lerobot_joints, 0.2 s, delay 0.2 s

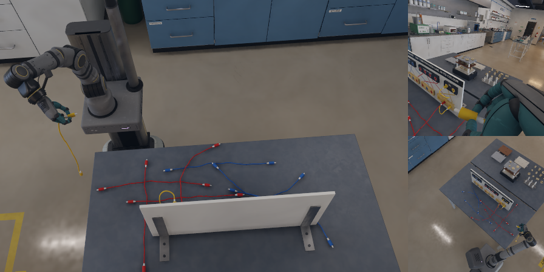R joints -9 8 -35 56 52 95 -9, 448 33 513, -13 56 -82, 98 22 0, 3, tips 14 26 90, 16 46 92, 6 37 53. Torso joints 573. Base. Camera 1246 485 1574, -54 1 -84, 7 100 -3
{"j1.pos": -9.2, "j2.pos": 8.5, "j3.pos": -34.5, "j4.pos": 56.1, "j5.pos": 51.9, "j6.pos": 95.4, "j7.pos": -9.1, "grip.pos": 4, "thumb_x.pos": 14.1, "thumb_y.pos": 26.0, "thumb_z.pos": 90.4, "index_x.pos": 15.9, "index_y.pos": 46.1, "index_z.pos": 91.9, "middle_x.pos": 5.6, "middle_y.pos": 37.3, "middle_z.pos": 53.3, "t1.pos": 572.8, "forward.pos": 0.0, "left.pos": 0.0, "turn_left.pos": 0.0}

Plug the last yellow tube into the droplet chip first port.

{"j1.pos": -8.7, "j2.pos": 9.9, "j3.pos": -34.5, "j4.pos": 52.6, "j5.pos": 53.1, "j6.pos": 96.3, "j7.pos": -7.0, "grip.pos": 0, "thumb_x.pos": 16.3, "thumb_y.pos": 41.2, "thumb_z.pos": 82.6, "index_x.pos": 18.6, "index_y.pos": 31.6, "index_z.pos": 82.2, "middle_x.pos": 5.6, "middle_y.pos": 37.3, "middle_z.pos": 53.2, "t1.pos": 572.8, "forward.pos": 0.1, "left.pos": 0.0, "turn_left.pos": 0.0}
